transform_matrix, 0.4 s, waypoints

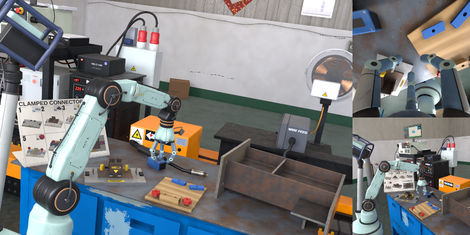R 454 -173 1015, 0 2 -100, -88 -47 -1, 46, tips 0 -31 147, 27 15 147, -27 15 147. Base. Camera -983 -718 1624, 91 32 -26, 36 -92 13
matrix: 0.471 -0.882 -0.001 0.454 -0.882 -0.471 0.016 -0.173 -0.014 -0.007 -1.000 1.015; gripper: 0.046; thumb: 0.000 -0.031 0.147; index: 0.027 0.015 0.147; middle: -0.027 0.015 0.147
base: 0.000 0.000 0.000

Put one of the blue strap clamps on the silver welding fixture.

matrix: 0.018 -1.000 0.000 0.464 -1.000 -0.018 0.003 -0.243 -0.003 0.000 -1.000 1.010; gripper: 0.051; thumb: 0.000 -0.033 0.147; index: 0.029 0.017 0.147; middle: -0.029 0.017 0.147
